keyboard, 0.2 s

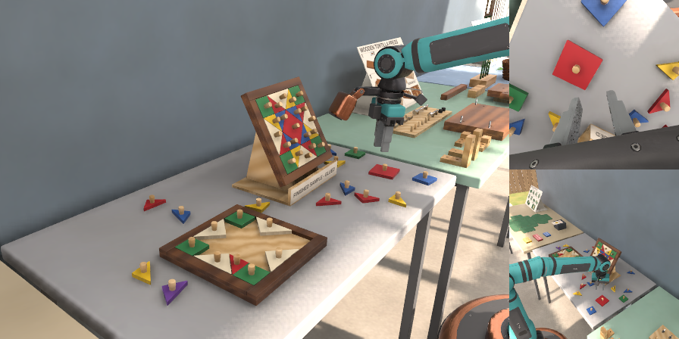R 351 429 1197, -4 100 -2, 17 -1 -98, 34. Base. Camera 526, 0 39 92, 100 -1 0

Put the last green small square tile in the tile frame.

> d6 f1 w34 e8
